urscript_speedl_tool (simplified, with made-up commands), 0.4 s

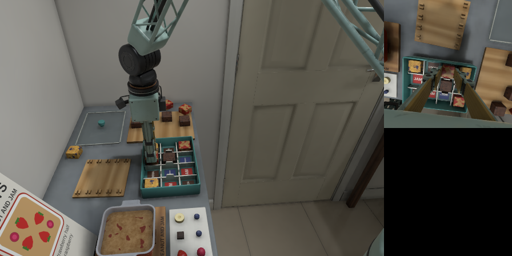R -139 613 696, 0 100 -1, -10 1 99, 42. Camera 677, 0 59 81, 100 0 0

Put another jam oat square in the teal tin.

speedl(in_tool([0.001, 0.001, 0.027, 0.00, 0.00, 0.00]), a=5)
rq_move(197)
